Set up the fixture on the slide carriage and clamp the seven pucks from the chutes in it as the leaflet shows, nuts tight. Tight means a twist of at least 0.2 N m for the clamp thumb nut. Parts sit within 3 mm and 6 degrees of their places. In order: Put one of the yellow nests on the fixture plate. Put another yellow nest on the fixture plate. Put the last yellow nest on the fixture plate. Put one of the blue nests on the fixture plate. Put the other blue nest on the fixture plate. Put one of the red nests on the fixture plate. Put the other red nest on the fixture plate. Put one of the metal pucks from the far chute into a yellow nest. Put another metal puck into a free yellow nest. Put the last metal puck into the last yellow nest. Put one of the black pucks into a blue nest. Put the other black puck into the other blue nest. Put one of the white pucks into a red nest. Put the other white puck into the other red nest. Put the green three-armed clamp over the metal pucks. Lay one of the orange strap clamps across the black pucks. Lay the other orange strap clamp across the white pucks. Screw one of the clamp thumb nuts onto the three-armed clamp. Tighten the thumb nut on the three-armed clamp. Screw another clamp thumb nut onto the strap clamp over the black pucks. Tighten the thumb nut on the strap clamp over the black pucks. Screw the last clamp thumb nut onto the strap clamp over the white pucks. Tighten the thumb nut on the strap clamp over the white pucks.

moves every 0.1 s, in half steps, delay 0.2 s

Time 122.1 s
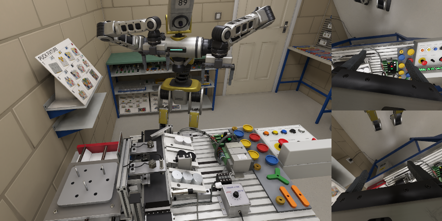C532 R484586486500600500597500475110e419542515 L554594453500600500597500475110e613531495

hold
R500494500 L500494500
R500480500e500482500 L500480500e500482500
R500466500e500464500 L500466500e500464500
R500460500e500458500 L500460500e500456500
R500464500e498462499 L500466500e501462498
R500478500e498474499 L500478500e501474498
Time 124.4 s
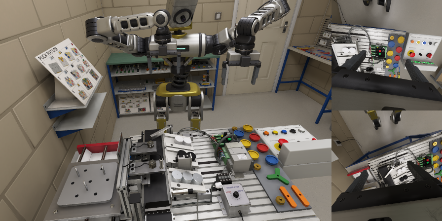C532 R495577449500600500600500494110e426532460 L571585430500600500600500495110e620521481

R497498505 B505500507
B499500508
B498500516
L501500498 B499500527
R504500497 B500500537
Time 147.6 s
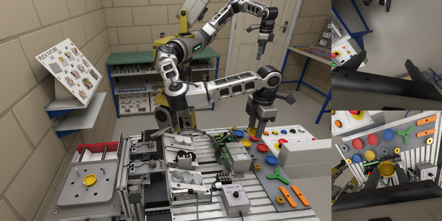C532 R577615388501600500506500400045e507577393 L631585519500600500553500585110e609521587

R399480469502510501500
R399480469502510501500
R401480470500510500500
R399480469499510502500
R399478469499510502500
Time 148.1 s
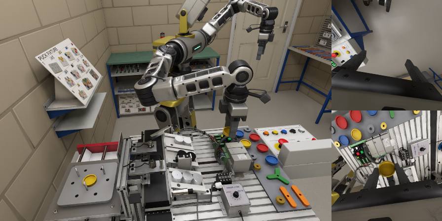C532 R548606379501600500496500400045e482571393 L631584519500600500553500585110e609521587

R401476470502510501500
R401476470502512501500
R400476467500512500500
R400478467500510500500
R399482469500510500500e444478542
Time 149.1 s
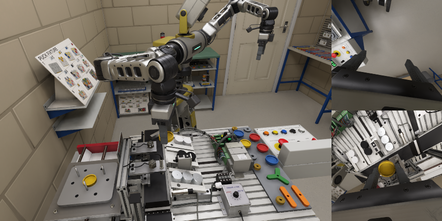C532 R493596361500600500476500403045e445556412 L631584519500600500553500585110e609521587

R398500468499512502500
R398502468500510500500e489498514
R398504468500510500500e492504507
R399508469499510502500
R402514468499510502500
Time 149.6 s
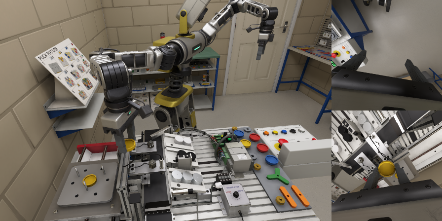C532 R467595354501600500467500406045e439553419 L631585519500600500553500585110e609521587

R406526470499510502500
R419550474499508502500
R437576478499506502500
R464594487
R486600493e503530495
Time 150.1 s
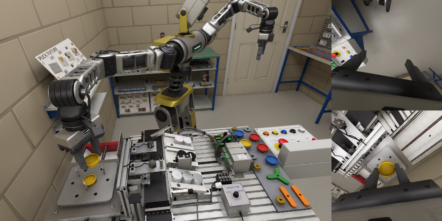C532 R439604345500600500458500409045e440554417 L631585519500600500553500585110e610521587

R496594498e503526495
R501582498e507518490
R500558500500502500500e506514492
R502534501e504506497
R502514501e500504500
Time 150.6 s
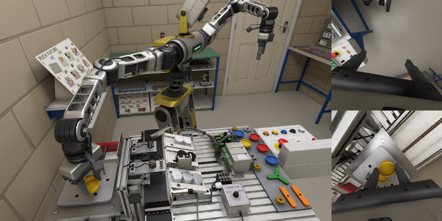C532 R436629344500600500457500409045e442561415 L631584519500600500553500585110e609521587

hold
hold
hold
R500500500
hold
hold
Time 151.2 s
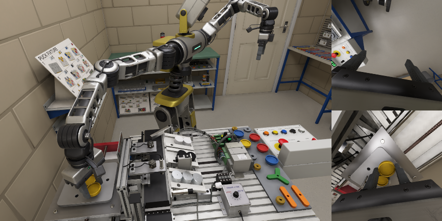C532 R436632344500600500457500410045e442562414 L631584519500600500553500585110e610521587

R500508500
R500516500
R501520498
R501518498
R500514500
R500512500
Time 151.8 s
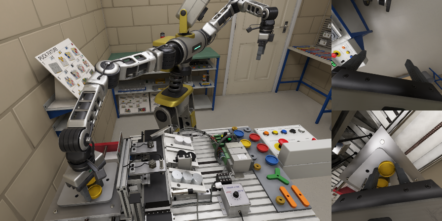C532 R436635344500600500457500410045e443563413 L631584519500600500553500585110e610521587

R500508500
hold
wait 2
R500504500500500500510
R500504500500500500504
hold
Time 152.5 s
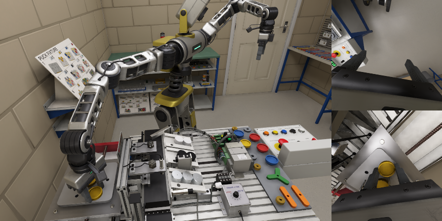C532 R436637344500600500457500410045e443563413 L631584519500600500553500585110e610521587

hold
hold
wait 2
R498488499
R498472499
R500448500
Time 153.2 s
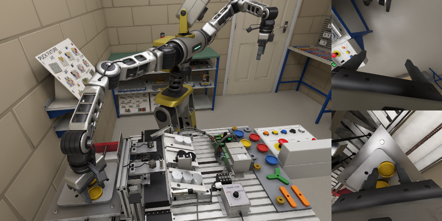C532 R436638344500600500457500410049e443563413 L631584519500600500553500585110e610521587

R502426501
R500408500
R502396501
R513396506500498500500
R529402514500496500505e491482514
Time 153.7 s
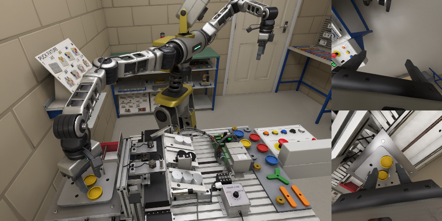C532 R436621344500600500457500410049e441559416 L631584519500600500553500585110e610521587

R553420523500494500500
R577442533500492500500
R592468540502492501500
R597486543503490499500
R602494542501490498500
